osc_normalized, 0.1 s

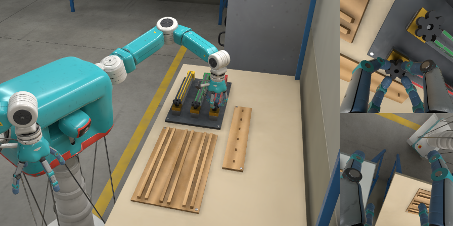R 375 -294 1144, 0 -1 -100, 0 100 -1, 126, tips 0 -73 123, 72 0 123, 0 72 123, -72 0 123. L 376 559 950, -1 1 -100, -97 -24 1, 27, tips 0 20 121, 22 0 122, 0 -20 122, -21 0 123. Base. Camera 1140 -657 1871, -53 63 -56, 77 64 0

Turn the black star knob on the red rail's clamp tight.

[0.000, 0.000, 0.000, 0.000, 0.000, 0.000, -1.00, 0.000, 0.000, 0.000, 0.000, 0.000, 0.000, 0.000, 0.000, 0.000, 0.000, 0.000, 0.000, 0.000, 0.000, 0.000, 0.000, 0.000, 0.000, 0.82, 0.000, 0.000, 0.000, 0.000, 0.000, 0.000, 0.000, 0.000, 0.000, 0.000, 0.000, 0.000, 0.000, 0.000, 0.000]
